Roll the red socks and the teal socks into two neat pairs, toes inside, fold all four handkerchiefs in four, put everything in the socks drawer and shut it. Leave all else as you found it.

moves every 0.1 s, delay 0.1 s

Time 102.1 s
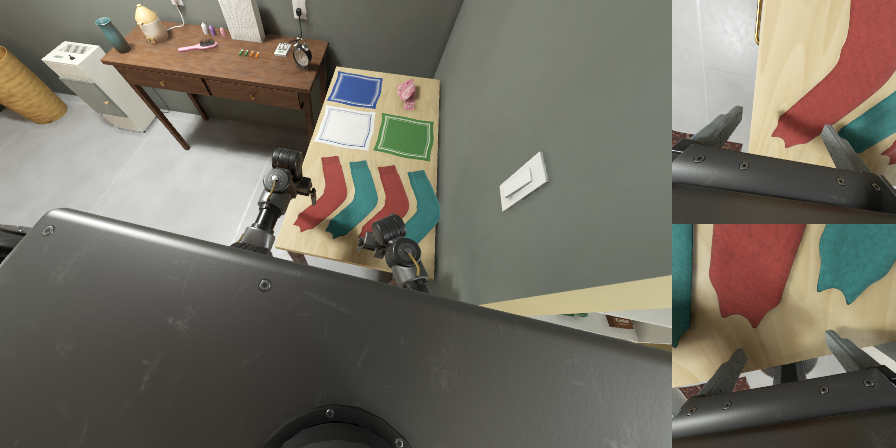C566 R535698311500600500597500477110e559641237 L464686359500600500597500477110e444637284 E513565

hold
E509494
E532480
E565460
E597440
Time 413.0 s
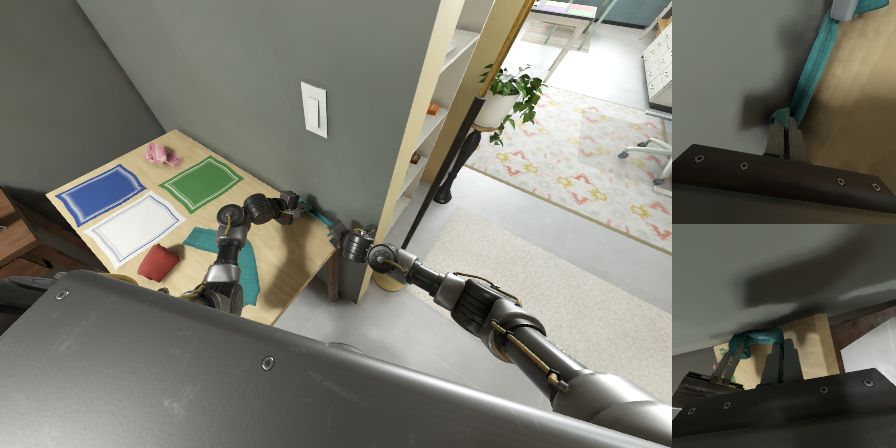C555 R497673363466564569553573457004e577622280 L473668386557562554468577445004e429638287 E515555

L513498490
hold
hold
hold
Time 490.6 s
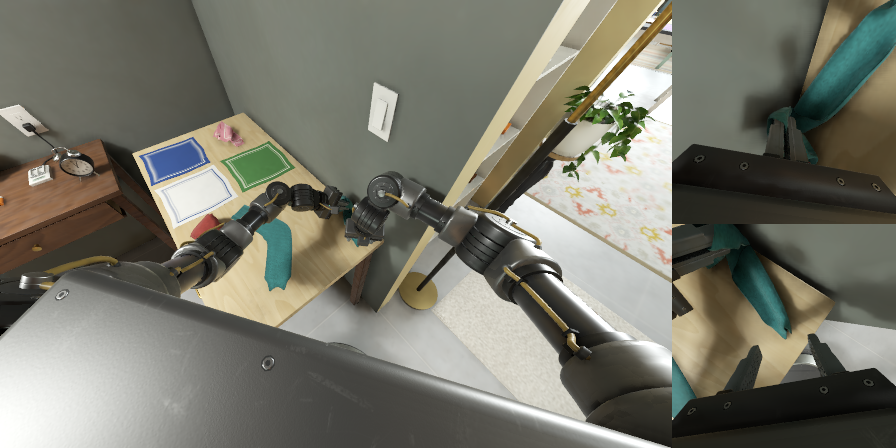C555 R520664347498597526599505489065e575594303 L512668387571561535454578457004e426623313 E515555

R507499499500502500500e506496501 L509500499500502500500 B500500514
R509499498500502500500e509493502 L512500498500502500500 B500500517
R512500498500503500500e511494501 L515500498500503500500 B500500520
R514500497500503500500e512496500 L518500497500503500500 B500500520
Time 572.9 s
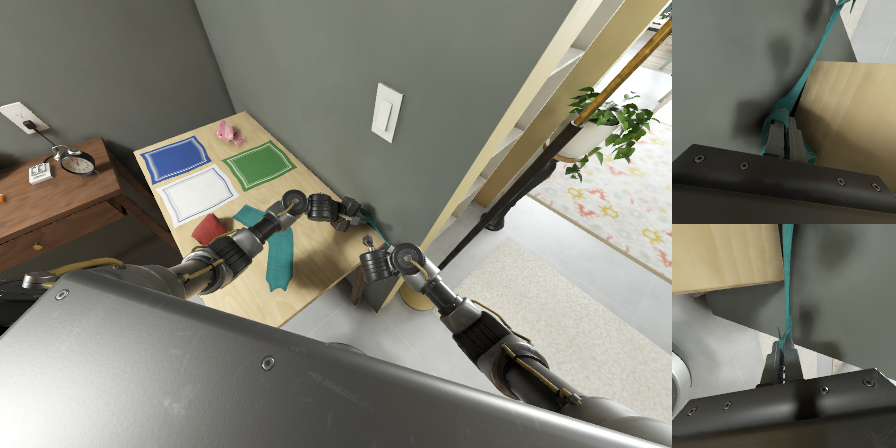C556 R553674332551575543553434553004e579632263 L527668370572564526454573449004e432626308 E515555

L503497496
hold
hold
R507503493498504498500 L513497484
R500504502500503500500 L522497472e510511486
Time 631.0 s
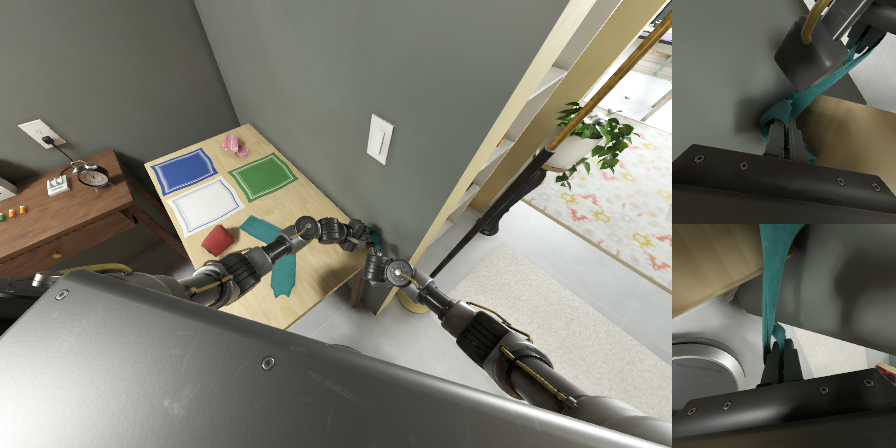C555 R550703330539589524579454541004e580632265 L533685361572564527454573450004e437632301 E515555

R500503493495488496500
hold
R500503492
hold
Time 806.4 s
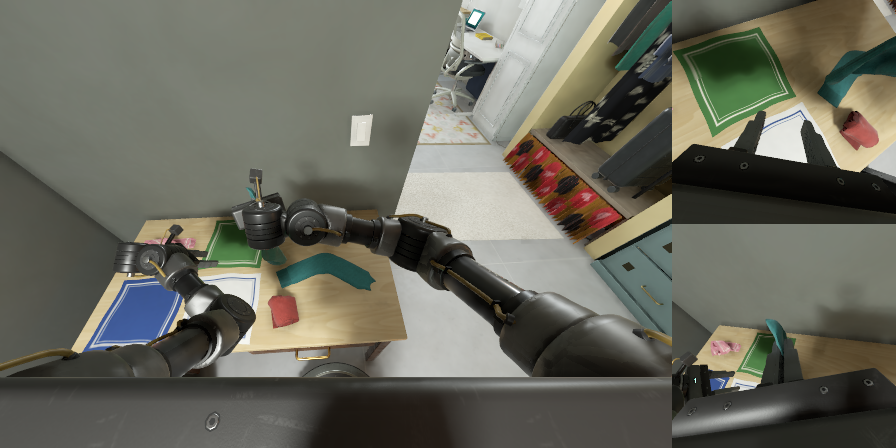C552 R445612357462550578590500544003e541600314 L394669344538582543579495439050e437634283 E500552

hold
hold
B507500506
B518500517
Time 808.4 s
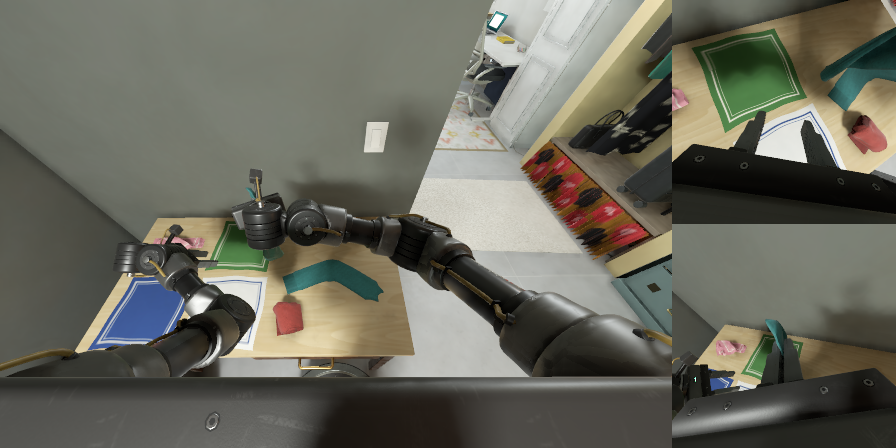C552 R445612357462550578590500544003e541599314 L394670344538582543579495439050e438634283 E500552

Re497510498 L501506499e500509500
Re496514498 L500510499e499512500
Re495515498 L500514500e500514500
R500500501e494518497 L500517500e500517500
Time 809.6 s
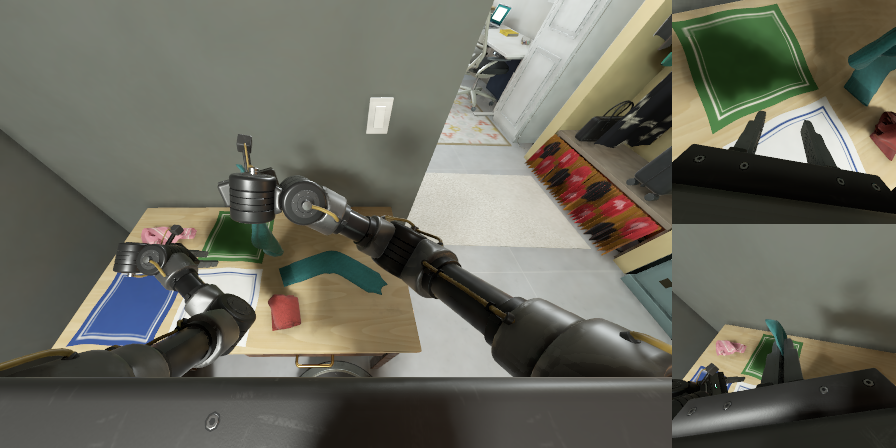C552 R445591357462550578590500544003e532602310 L394670344538582543579495439050e437635283 E500552

Re490515498 L501516499e500518500
R500500500e492513498 L500515500e500516500
Re494510499 L500512500e500512500
Re495507499 L500509500e500509500
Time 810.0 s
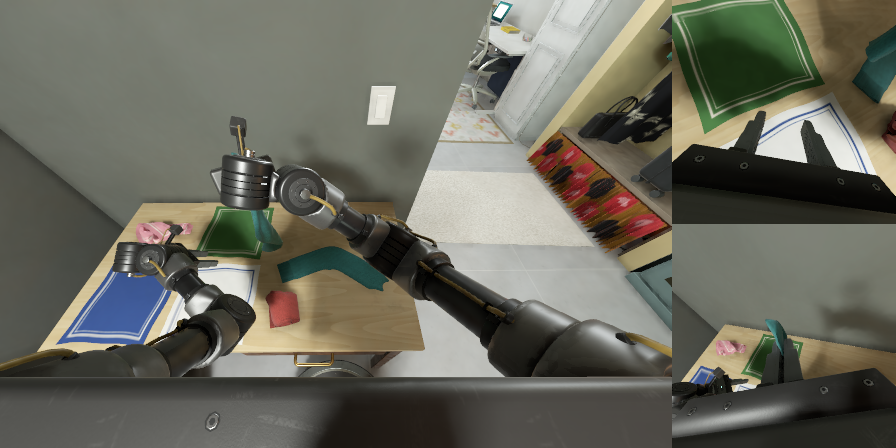C552 R445584357462550578590500544003e528600309 L393669344538582543579495439050e437634283 E500552

R501500500 L500506500e500506500
hold
hold
hold
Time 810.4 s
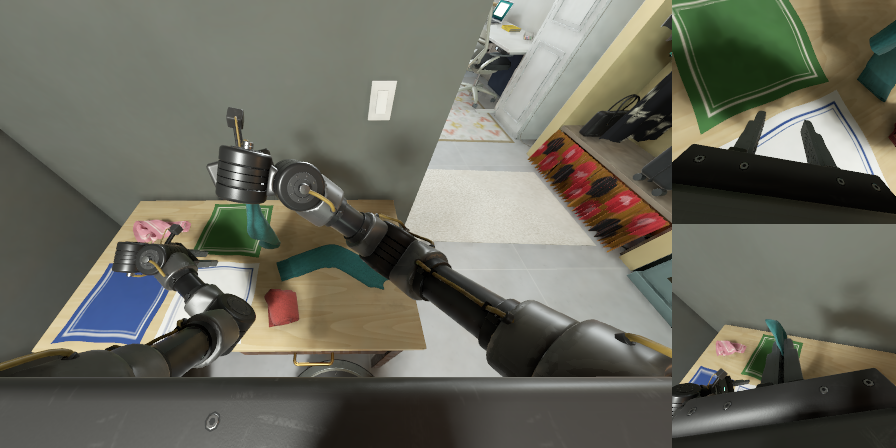C552 R445582357462550578590500544003e527599309 L393669344538582543579495439050e437634283 E500552

hold
hold
hold
hold
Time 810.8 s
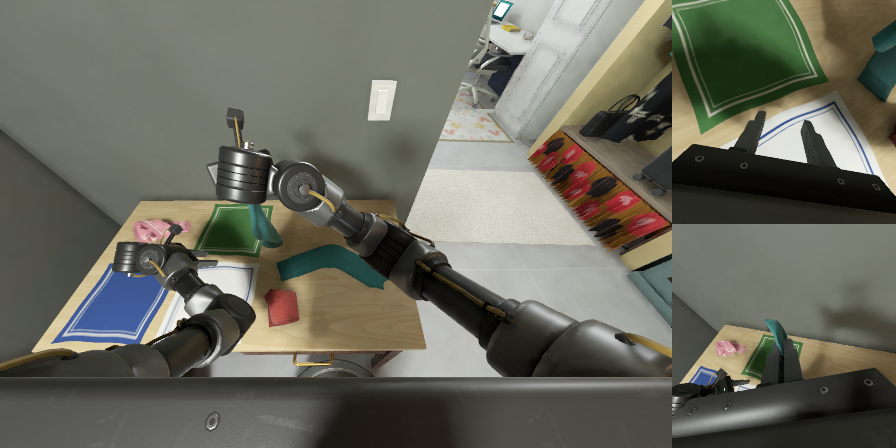C552 R445582357462550578590500544003e527599309 L393669344538582543579495439050e437634283 E500552

hold
hold
hold
hold
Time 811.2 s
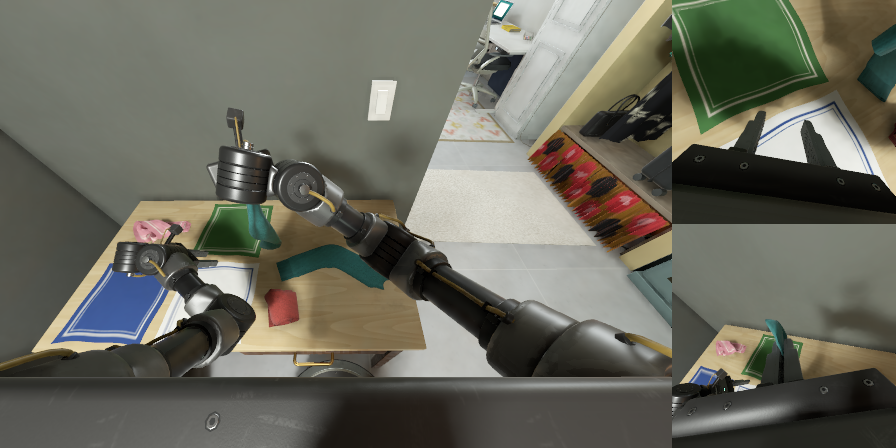C552 R445582357462550578590500544003e527599309 L393669344538582543579495439050e437634283 E500552

hold
hold
hold
hold
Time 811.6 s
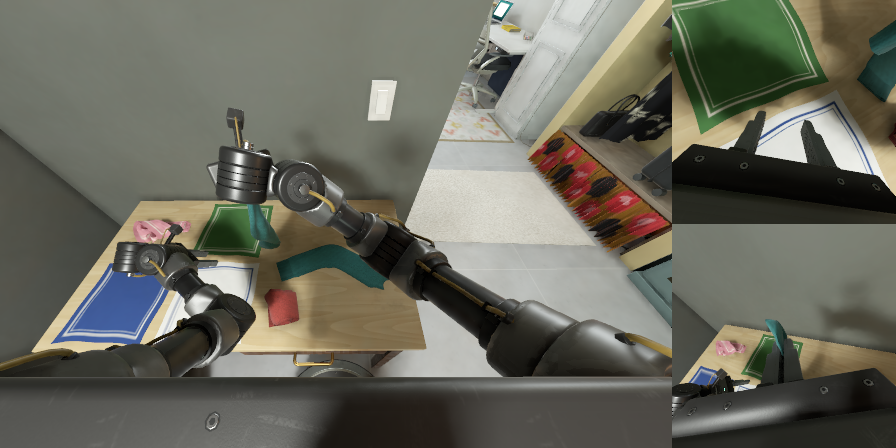C552 R445582357462550578590500544003e527599309 L393669344538582543579495439050e437634283 E500552

hold
hold
hold
hold
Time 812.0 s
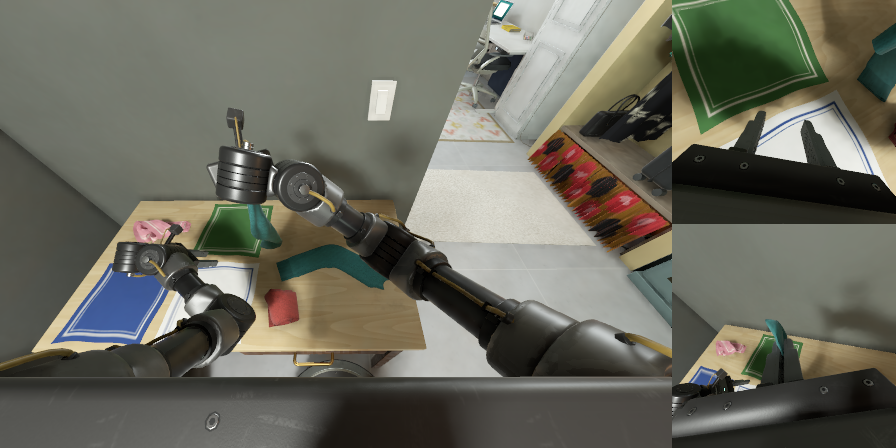C552 R445582357462550578590500544003e527599309 L393669344538582543579495439050e437634283 E500552

hold
hold
hold
hold
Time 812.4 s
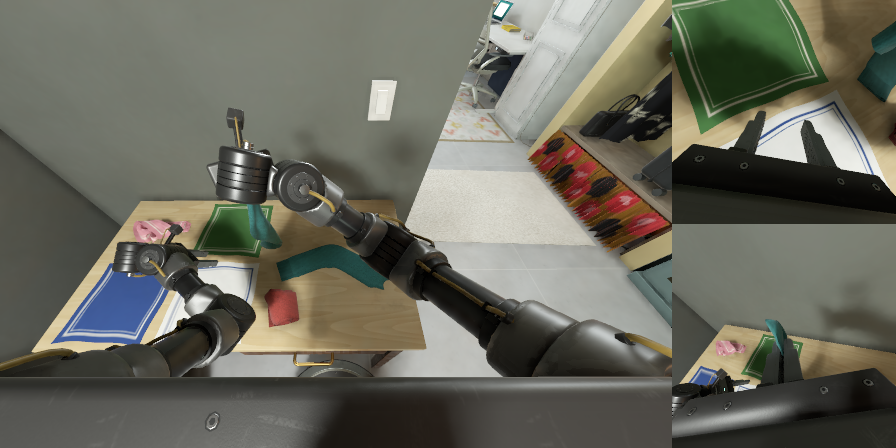C552 R445582357462550578590500544003e527599309 L393669344538582543579495439050e437634283 E500552

hold
hold
hold
hold
hold
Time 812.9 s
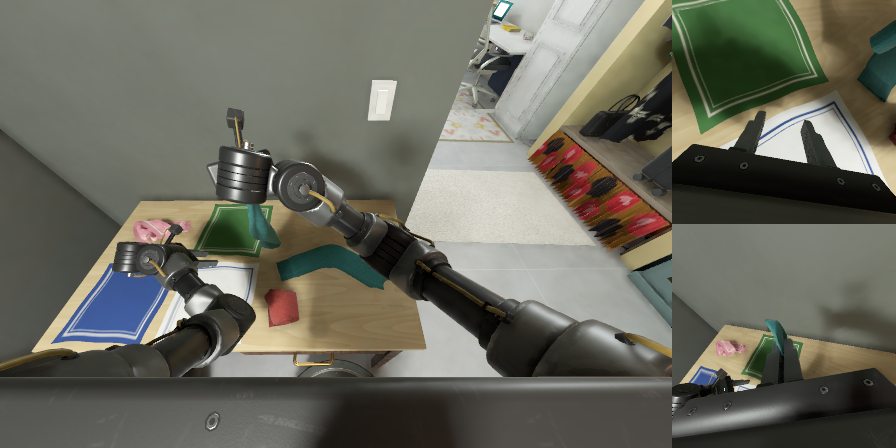C552 R445582357462550578590500544003e527599309 L393669344538582543579495439050e437634283 E500552

hold
hold
hold
hold
R503501515500502500500
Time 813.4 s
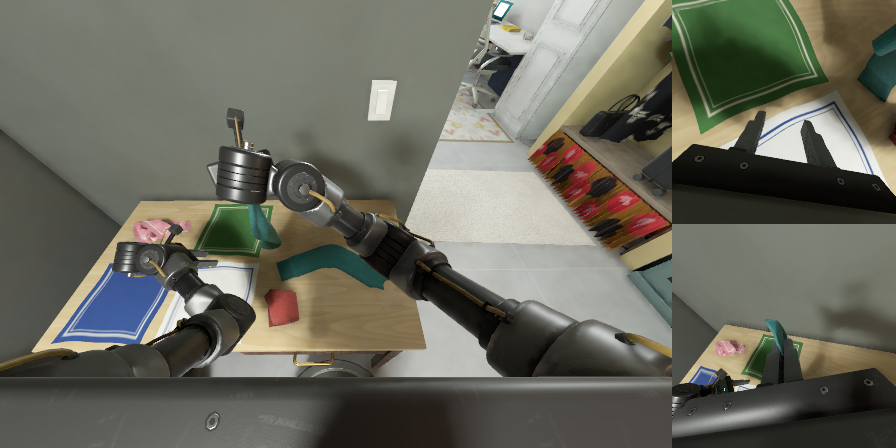C552 R445582357462550578590500544003e527599309 L393669344538582543579495439050e437634283 E500552

R505502532501504500500
R507503540501504501500
R508503540501504501500
R508503539501505501500
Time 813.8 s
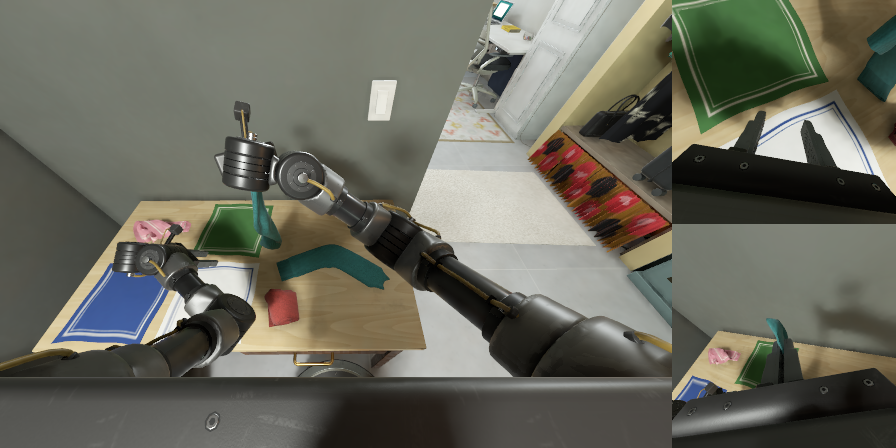C552 R446583368465549580592500540003e530595313 L393669344538582543579495439050e437634283 E500552

R507502538502505501500
R506502538502504501500
R507504536501504500500
R507512524500504500500
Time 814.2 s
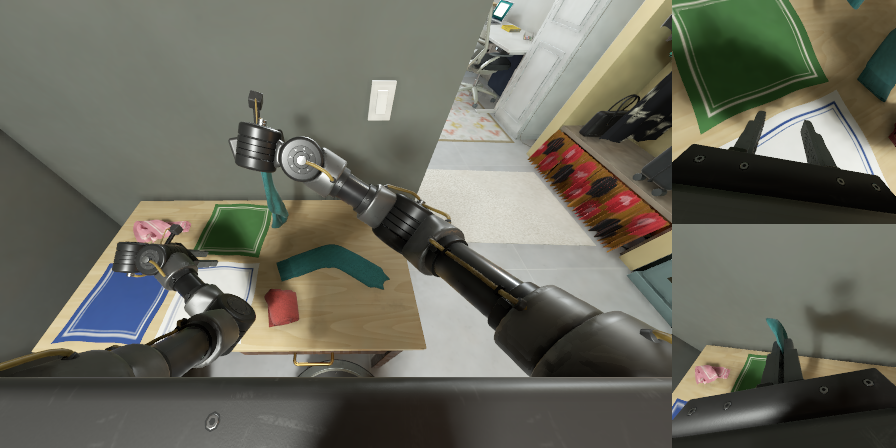C552 R450584386471547583594500533003e534586319 L393669344538582543579495439050e437634283 E500552

R507519511500504500500
R507523503501504500500e509502502
R508523502500504500500e510502502
R515523502499503500500
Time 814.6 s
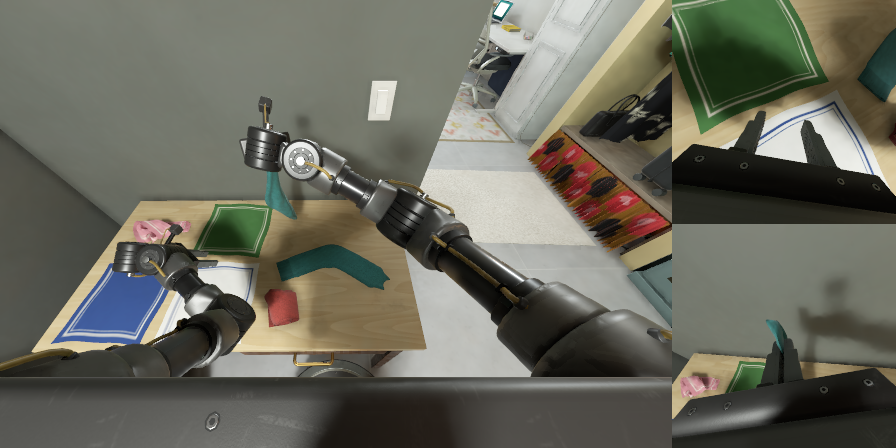C552 R452591391476547585596500528003e536586319 L393669344538582543579495439050e437634283 E500552

R521523501498503500500
R525523501498503500500 L501500500
R526523500498503500500
R526523500498503499500
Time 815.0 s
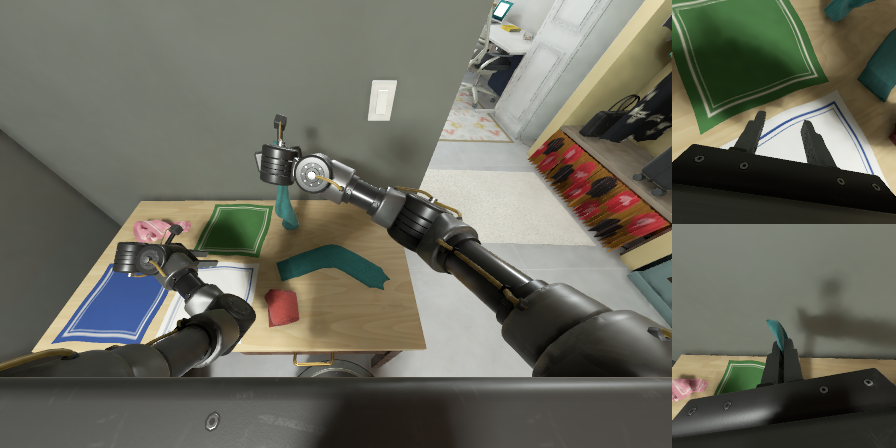C552 R461602392480549585597500523003e545592319 L394670344538582543579495439050e438634283 E500552

R525522500498503499500
R525522500498503500500
R525522501498504500500
R526523501498504499500
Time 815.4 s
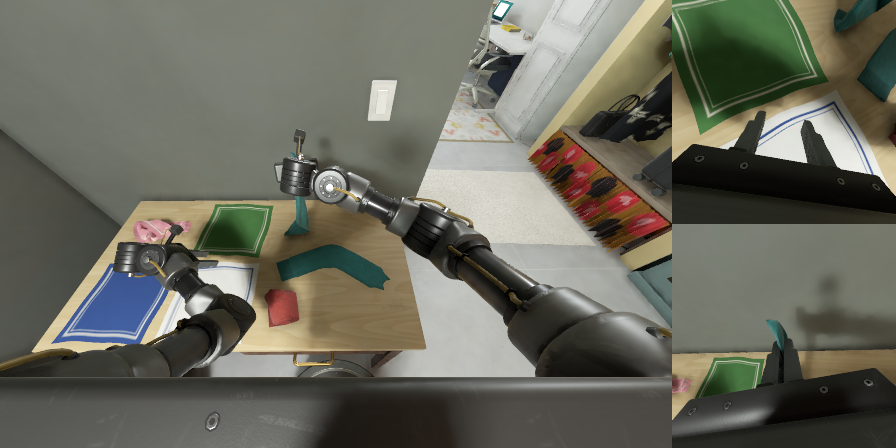C552 R472612392484551584598501519003e553597318 L394670344538582543579495439050e438634283 E500552

R525522500498503499500
R525522500498503500500
R525523500498503500500
R526523500498503500500
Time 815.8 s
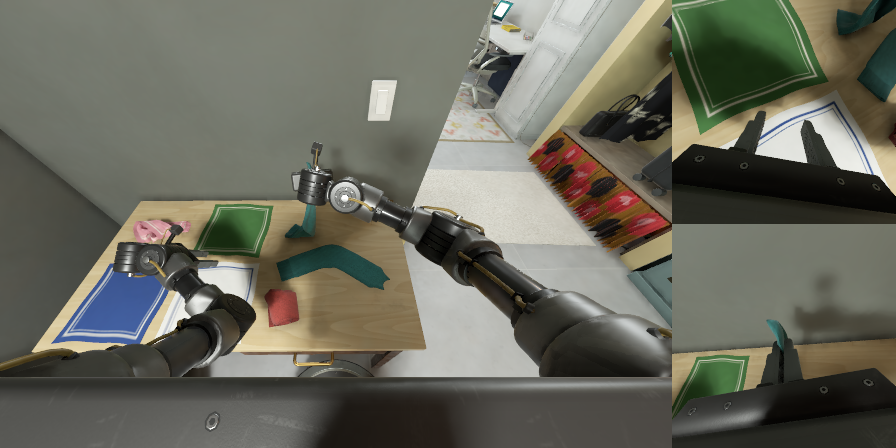C552 R482621392488554583599500514003e561602316 L394670344538582543579495439050e438634283 E500552

R525523500497503499500
R526523501497504499500
R525522501498504500500
R525523500498503500500
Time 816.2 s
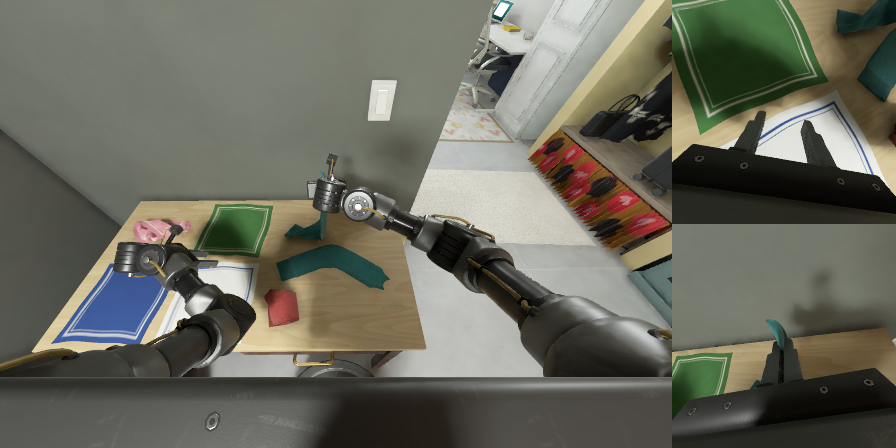C552 R493631392492557582600500509003e568606313 L394670344538582543579495439050e438634283 E500552

R526523500497502500500e518507494
R526523500496502500500
R526523500496502500500
R526524500496502500500
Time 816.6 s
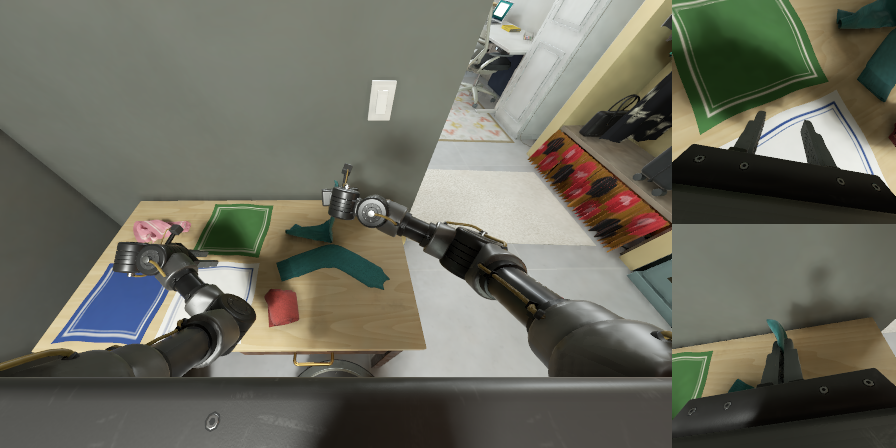C552 R504640392495561579600500506003e575609310 L394669344538582543579495439050e437634283 E500552

R526524500496502500500
R526523500496503499500
R525523500496502500500
R525523500496502500500
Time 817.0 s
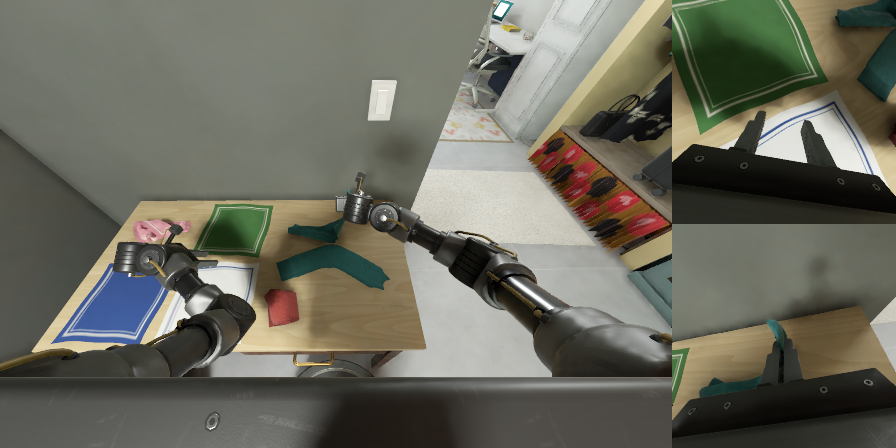C552 R513649392497565576600500504003e579612307 L394669344538582543579495439050e438634283 E500552

R526524500496502500500
R526523500496503500500e511503494
R526524500496503500500
R526524500496502500500
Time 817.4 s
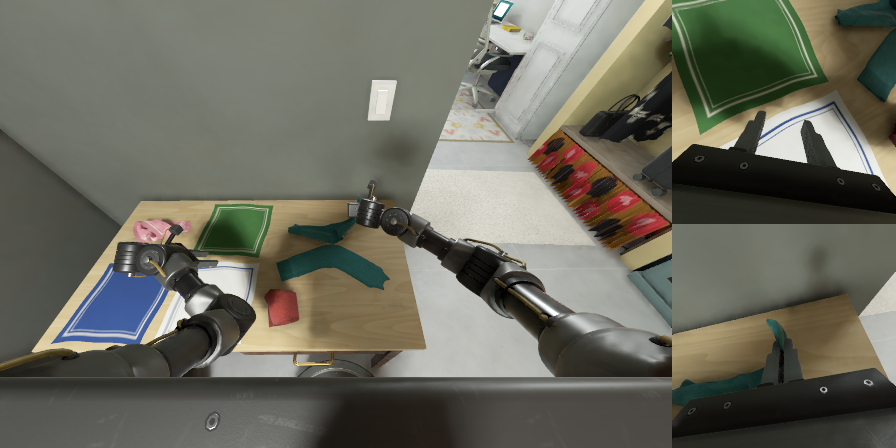C552 R526661392500570572600500500003e585615303 L394669344538582543579495439050e438634283 E500552

R525523500496502500500
R526523500496502500500
R524522499497502499500
R515513499498501500500
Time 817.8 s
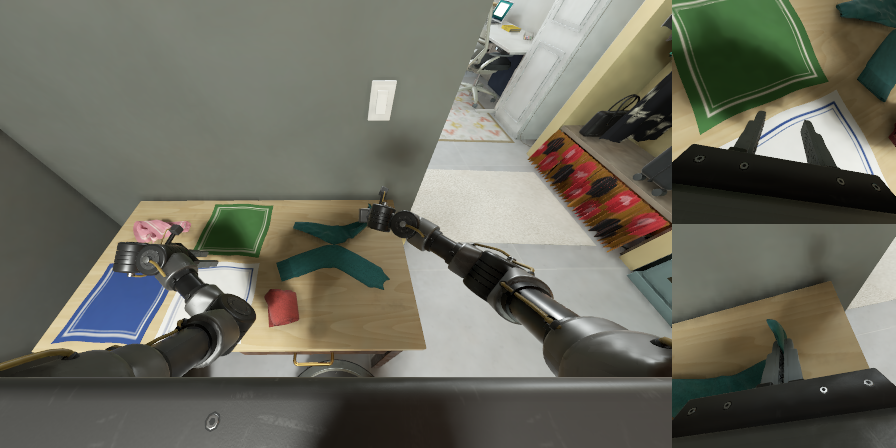C552 R536671392502574568600500497003e588617300 L394670344538582543579495439050e438634283 E500552

R505505500499501500500
hold
hold
hold
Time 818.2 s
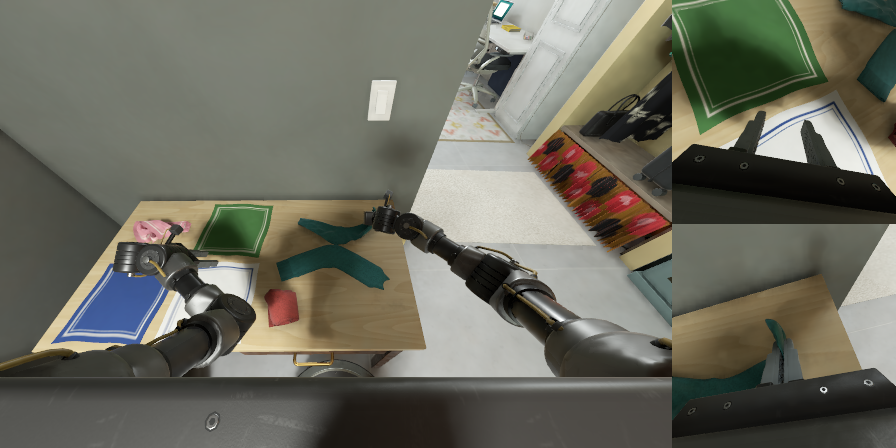C552 R539673392502574567600500496003e589617300 L394670344538582543579495439050e438634283 E500552

hold
R505506500497500500500
R510513501493500500500
R512516501492500500500
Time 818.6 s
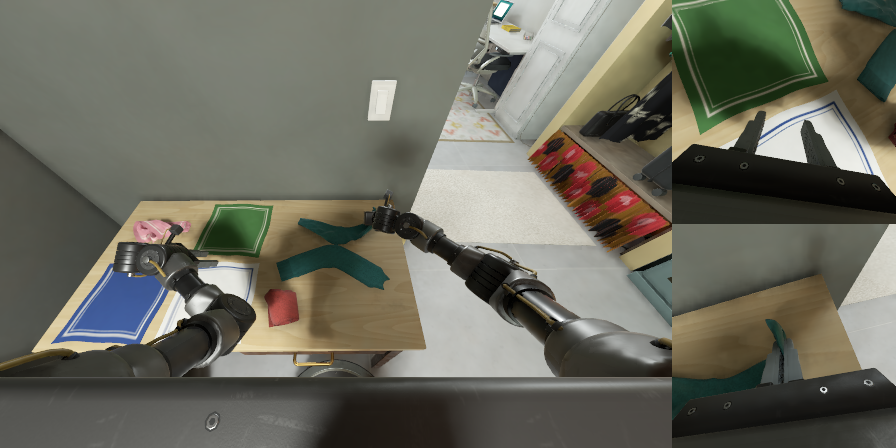C552 R540675392503576565600500496003e588617300 L394669344538582543579495439050e438634283 E500552

R511515501492500501519
R509509500
R507503500498500500540
R507500499499500499532
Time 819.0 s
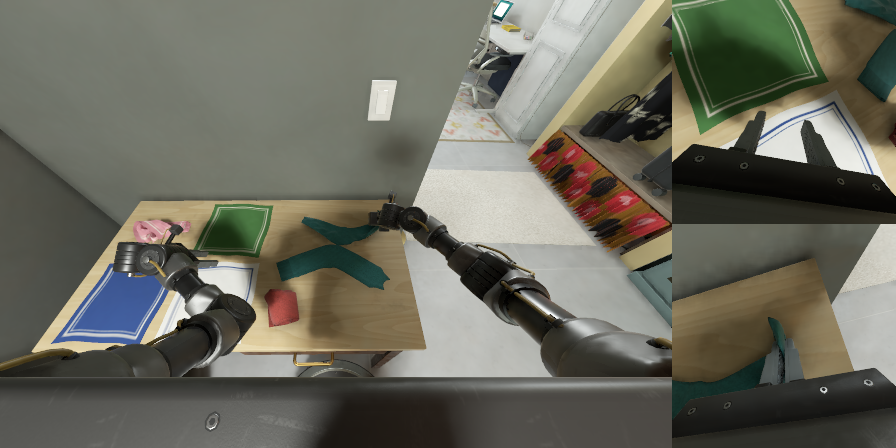C552 R544680393502582558600500497020e586617301 L394670344538582543579495439050e438634283 E500552

R506498499500500500520
R506490495e511498498
R506482489500500500503
R506476487
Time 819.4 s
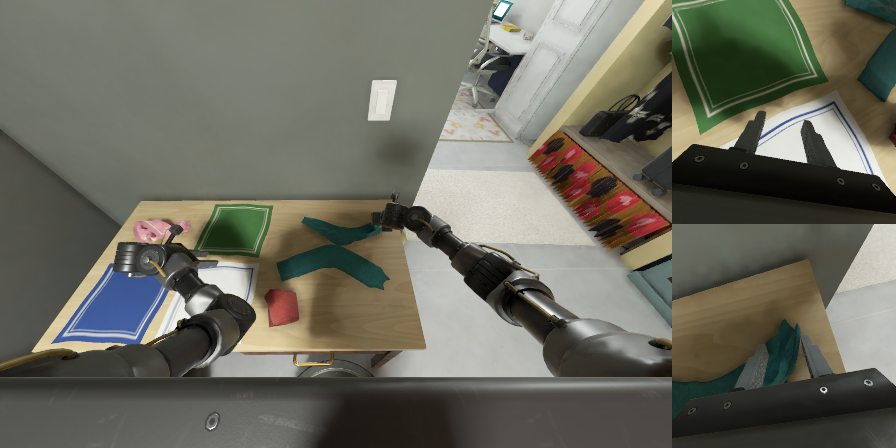C552 R547677391502582557600500497050e591616299 L394670344538582543579495439050e438634283 E500552

R506477484
R507476476498500500500
R508478466496500500500
R509478463496500500500e496518481
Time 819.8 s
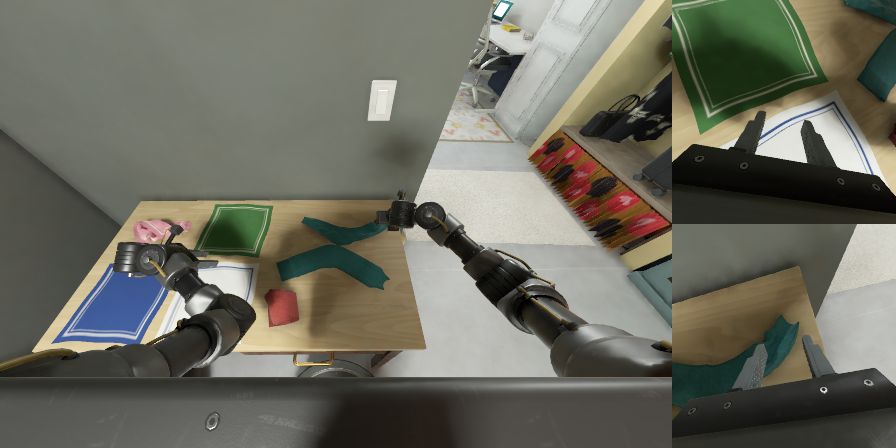C552 R550667382502583556600500497050e595620293 L394670344538582543579495439050e438634283 E500552

R509479464496500500500e483519484
R506481472e458526483
R503485481e430533477
R503492484498501500500e415531472
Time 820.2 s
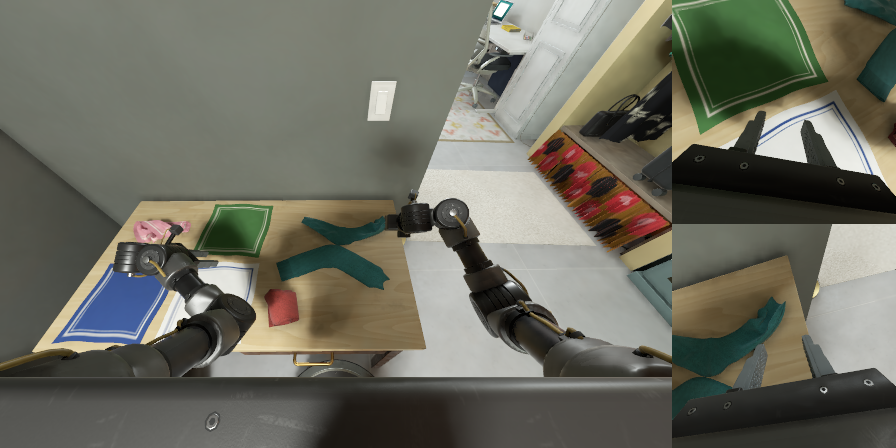C552 R553658369501585553600501497050e579631285 L393670344538582543579495439050e437634283 E500552

R505496482497501499500e419518476
R505495481497501499500e433507483
R504495485498501499500e456500490
R502498492e480499495
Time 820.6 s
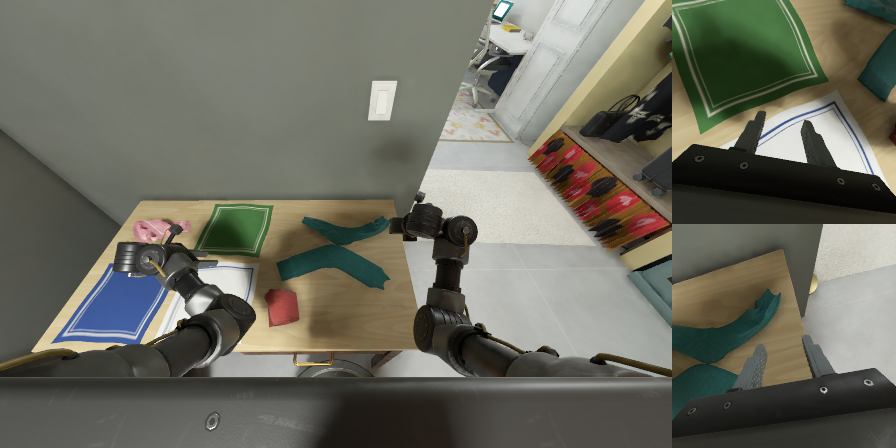C552 R555655363501586551600501497050e552636277 L394669344538582543579495439050e438634283 E500552

Re496500498
R500500500
hold
hold
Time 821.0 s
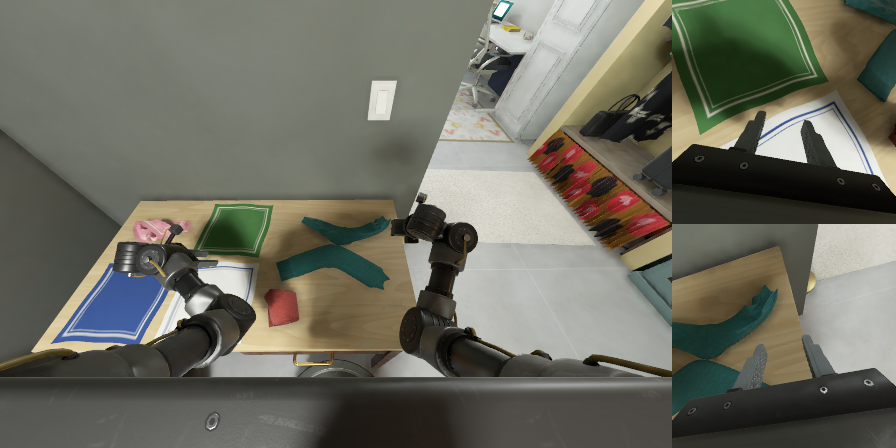C552 R555655361502586550600500496050e550636277 L394669344538582543579495439050e437634283 E500552

Re504502496
Re508504493
Re510505491
Re508504493
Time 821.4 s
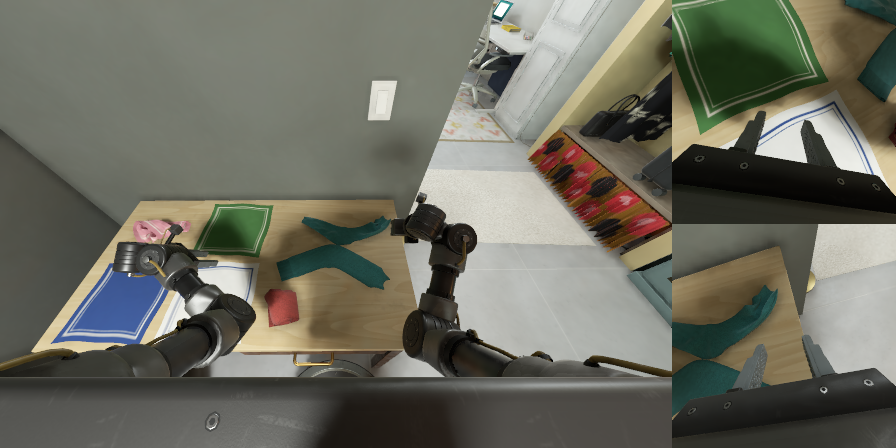C552 R555655362502587550600500496050e553637275 L394669344538582543579495439050e437634283 E500552

hold
hold
hold
B501500500
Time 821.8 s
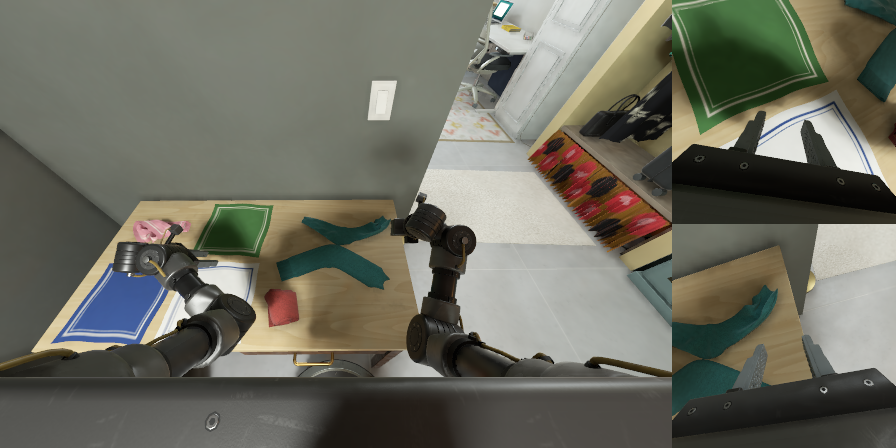C552 R555655361502587550600500496050e554637274 L394669344538582543579495439050e438634283 E500552

B502500499
B503500498
B505500498
B507500497
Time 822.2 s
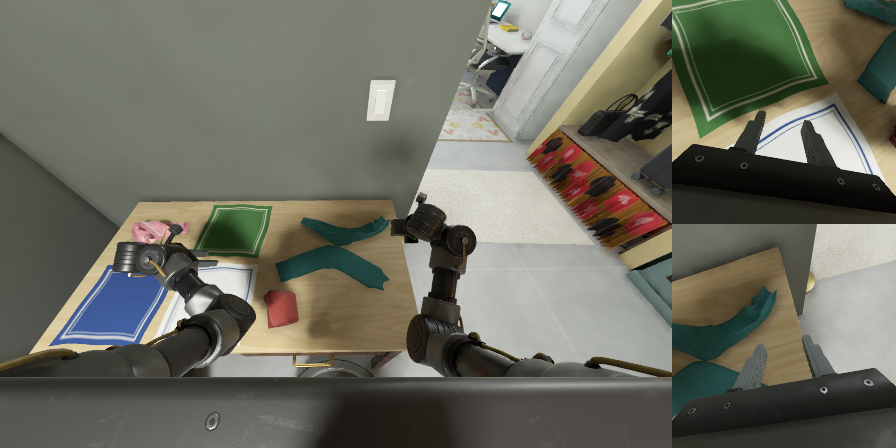C552 R555655362502586550600500496050e554638274 L394669344538582543579495439050e438634283 E500552

B508500497
B508500497
B509500497
B510500495
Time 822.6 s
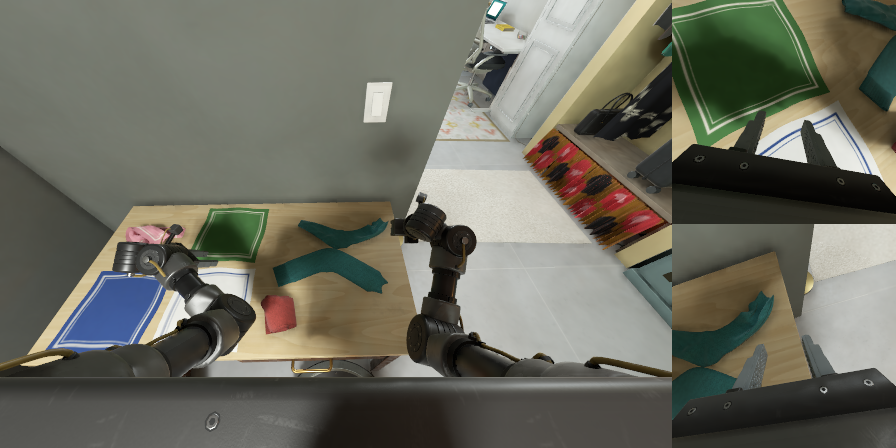C552 R555655362502586550600500496050e554638274 L394669344538582543579495439050e438634283 E500552

B510500495
B510500495
B510500496
B509500496
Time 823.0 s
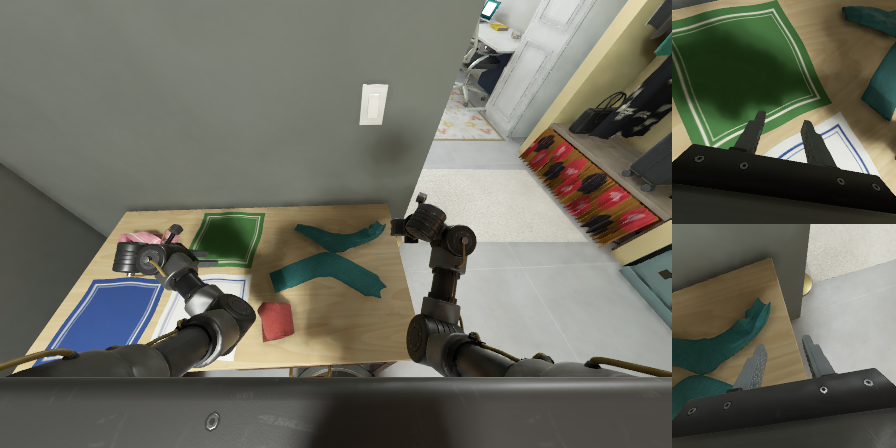C552 R555655361502586550600500496050e554637274 L394669344538582543579495439050e437634283 E500552

B508500496
B507500495
B505500496
B504500497
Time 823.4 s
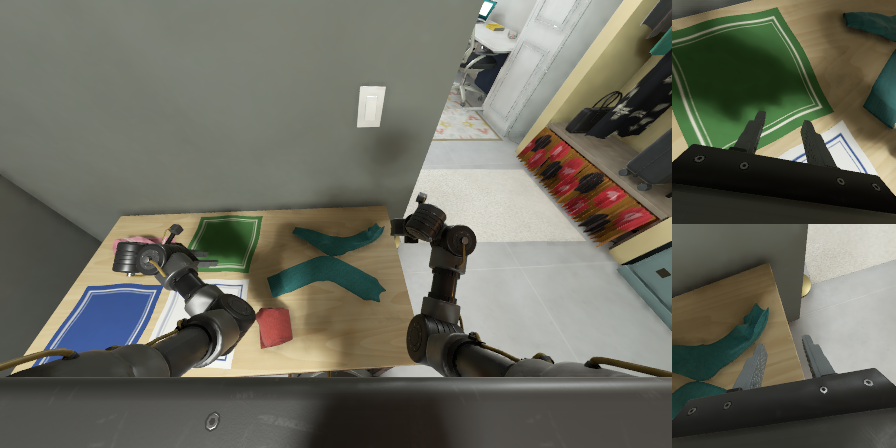C552 R555655361502587550600500496050e554637274 L394669344538582543579495439050e437634283 E500552

hold
hold
hold
B500500500
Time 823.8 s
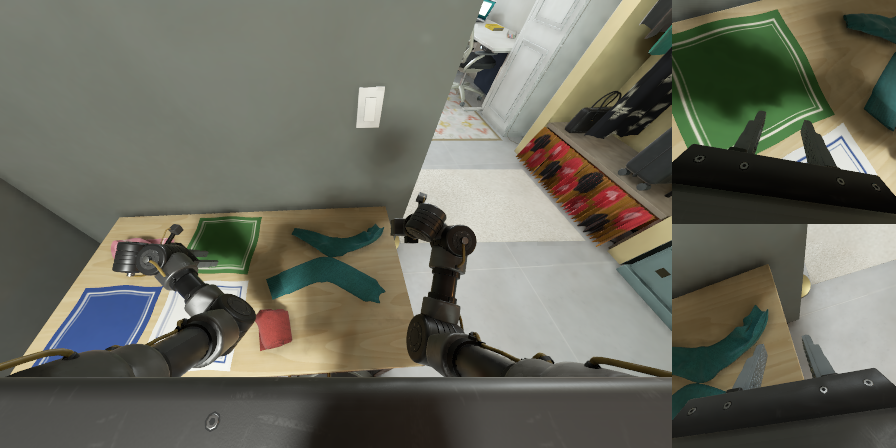C552 R555655361502586550600500496050e554637274 L394669344538582543579495439050e438634283 E500552

hold
hold
hold
hold
hold
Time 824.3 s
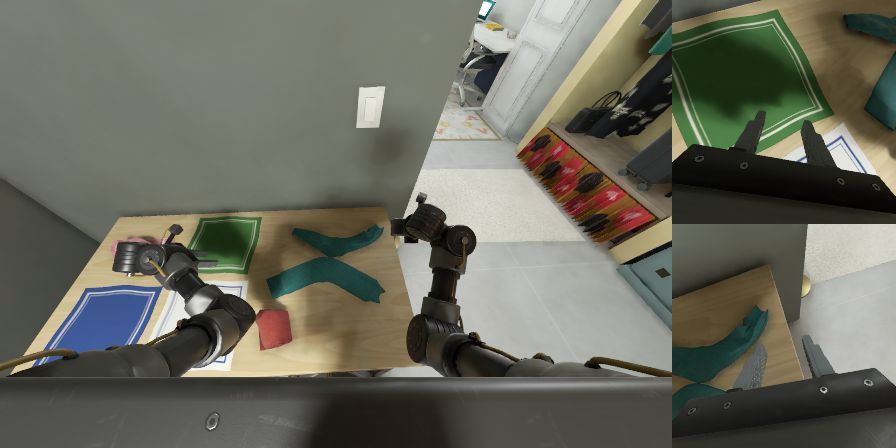C552 R555655362502586550600500496050e554637274 L394669344538582543579495439050e438634283 E500552

hold
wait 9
L502500502500501500500
L508499508499504501500
L518498517498508502500
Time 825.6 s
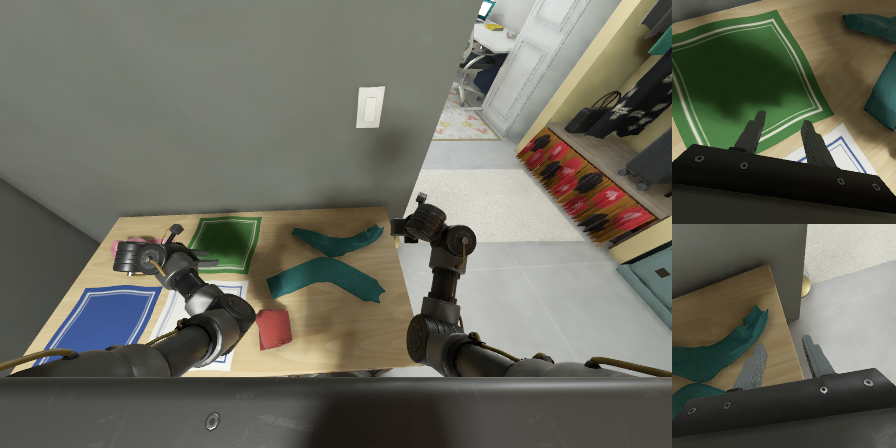C552 R555655362502586550600500496050e554637274 L395669345539582542577495437050e438633284 E500552

L529497527497513503500
L541496535497518505500e508491513
L552495540496523507500e511489516
L562493541496526509500e512488517
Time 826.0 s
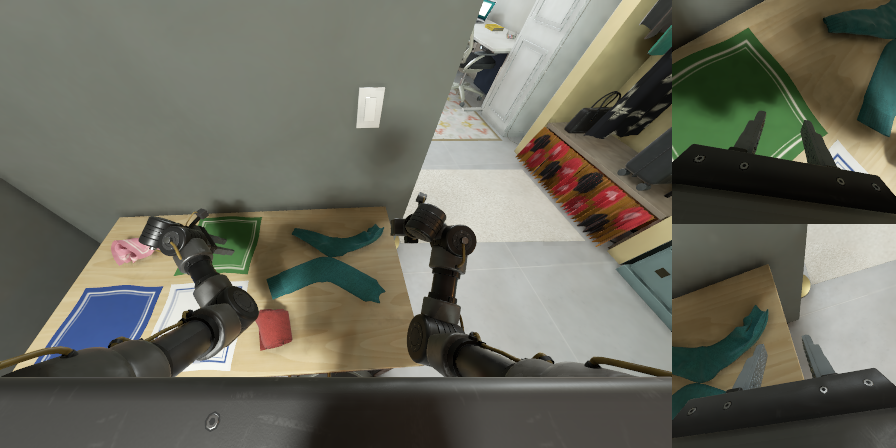C552 R555655361502586550600500496050e554638274 L411668359542587527560496420050e440630288 E500552

L570492540497528512500e512487517
L575492536498529514500e514485517
L576494530499529515500e515485517
L575496522500529516500
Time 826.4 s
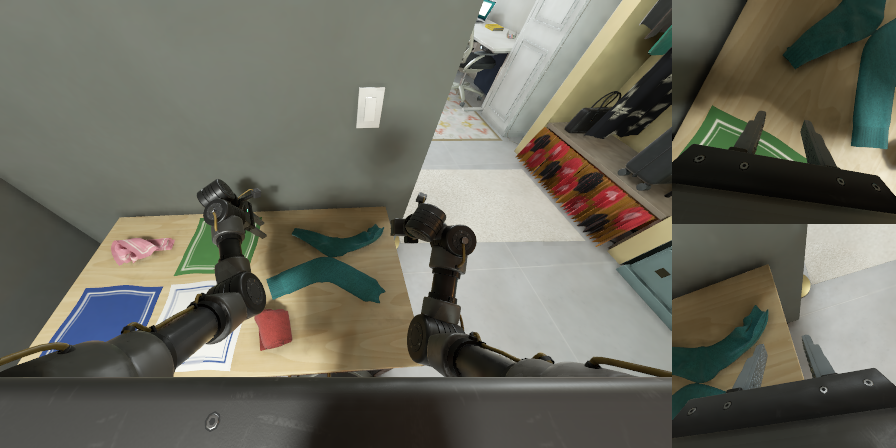C552 R555655361502586550600500496050e554638274 L441665374531595507522500403050e445624296 E500552

L569499514500528516500
L560501507501525515500
L550503501501521513500
L540504498501518511500e510489508
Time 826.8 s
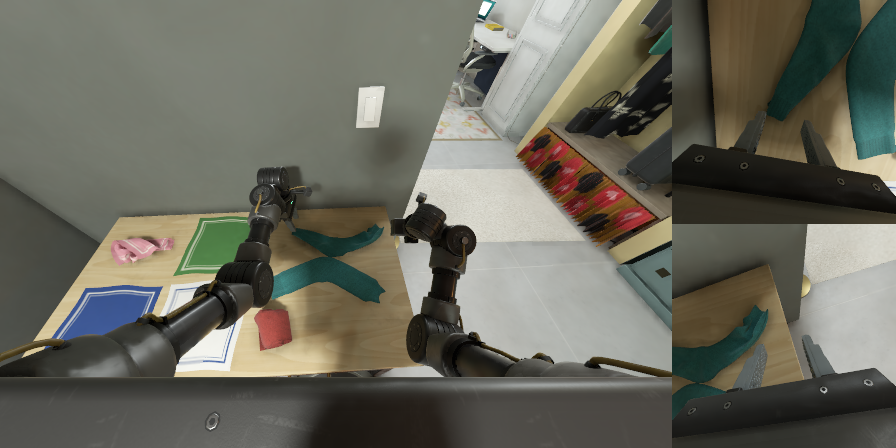C552 R555655361502586550600500496050e554637274 L464665377512599500489502401050e449620300 E500552

L529504497501514509500e507491507
L518503497501510506500e504494505
L509502498
L503500499500502500500
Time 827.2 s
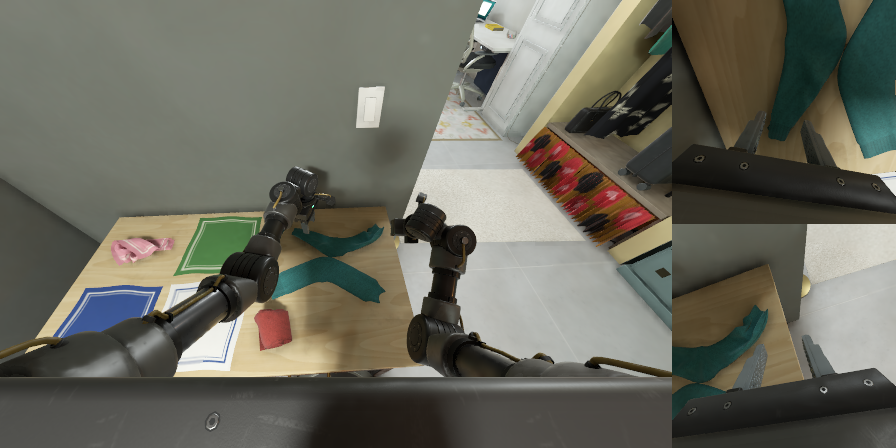C552 R555655361502586550600500496050e554637274 L475667376500600500471500404050e452616303 E500552

hold
hold
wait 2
R498500501499498499500
R497501503499494498500
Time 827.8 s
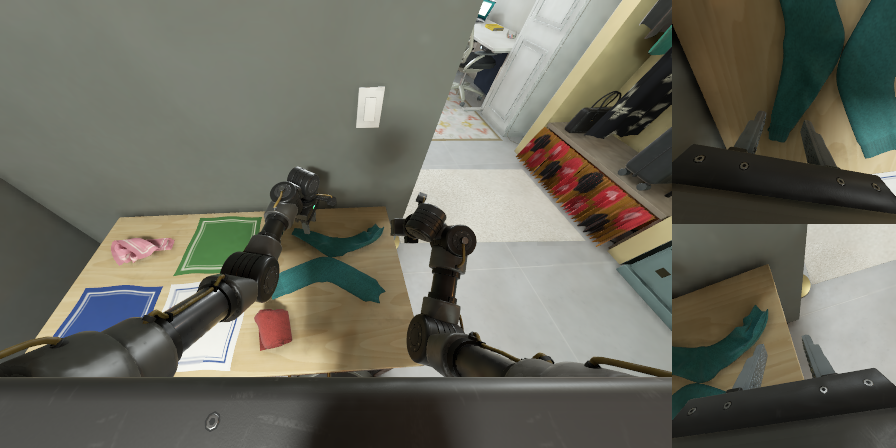C552 R555655361502586550600500496050e554637274 L475667376500600500470500405050e453616303 E500552

R495502506498491497500e501498505
R493504508497488495500e503497507
R491504510496485494500e501495510
R489505511496482493500e500493512
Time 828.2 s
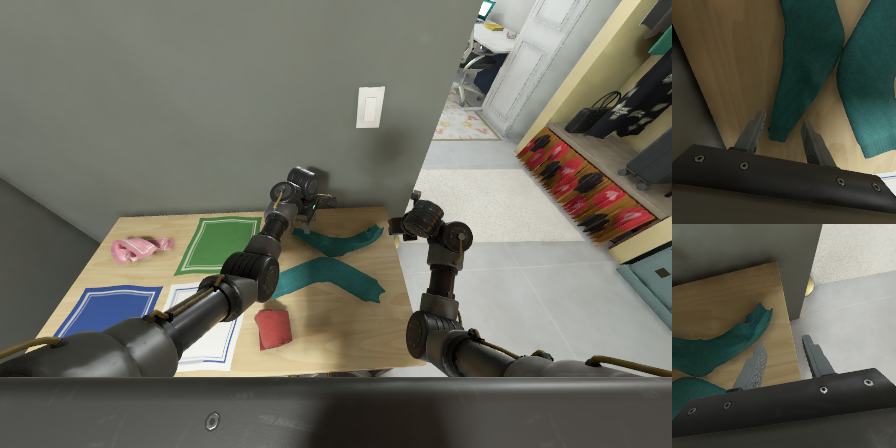C552 R553656364500588548600495508050e554636276 L475667376500600500470500405050e453616303 E500552

R487505512495479492500e499493514
R486505513495476491500e500491515
R486506513494473491500e499490516
R486506513494471491500e499489517
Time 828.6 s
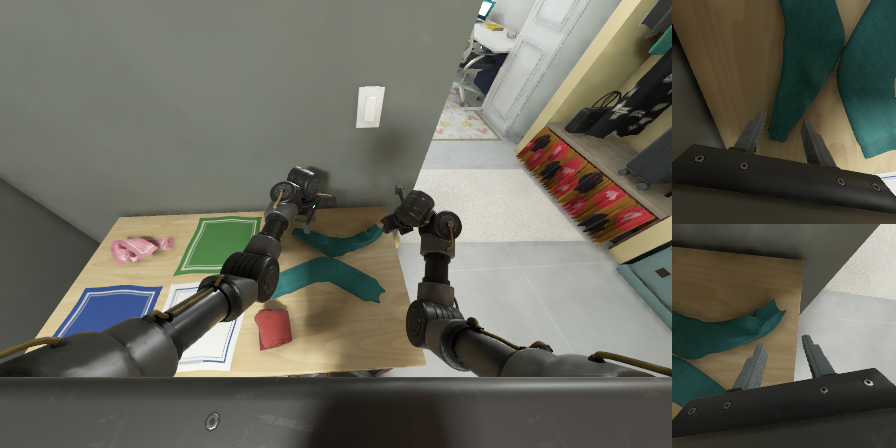C552 R548658369497591541591486538050e554633282 L475667376500600500470500405050e453616303 E500552

R486507513494470491500e499489518
R486506512494469491500e499488518
R487506511494467491500e500487518
R488506510494467491500e500486518
